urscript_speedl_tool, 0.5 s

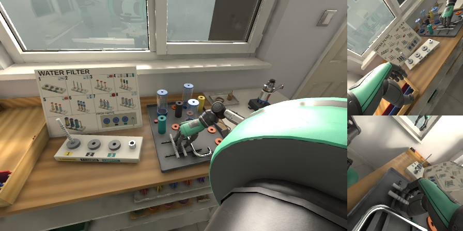R 67 518 415, -22 97 -6, -94 -23 -25, 12, tips 15 33 124, 24 61 125, 6 59 125, -9 40 66, -22 39 60. L -439 280 130, 1 100 0, -16 0 -99, 50, tips 15 -14 124, 21 -79 125, 4 -79 125, -12 -80 122, -27 -82 109. Base. Head -45 37. Camera 542, 3 64 77, 100 -5 0

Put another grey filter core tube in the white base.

speedl(in_tool([0.000, 0.000, 0.000, 0.00, 0.00, 0.00]), a=5) # right
rq_move(255) # right
set_thumb([0.003, 0.029, -0.011]) # right
set_index([-0.002, -0.014, -0.005]) # right
set_middle([0.000, -0.014, -0.005]) # right
set_ring([0.000, 0.000, -0.004]) # right
set_little([0.002, 0.000, -0.004]) # right
speedl(in_tool([0.000, 0.000, 0.000, 0.00, 0.00, 0.00]), a=5) # left
rq_move(122) # left
set_thumb([0.000, 0.000, 0.000]) # left
set_index([0.000, 0.000, 0.000]) # left
set_middle([0.000, 0.000, 0.000]) # left
set_ring([0.000, 0.000, 0.000]) # left
set_little([0.000, 0.000, 0.000]) # left
set_base([0.000, 0.000, 0.000])
set_head([0.00, 0.00])
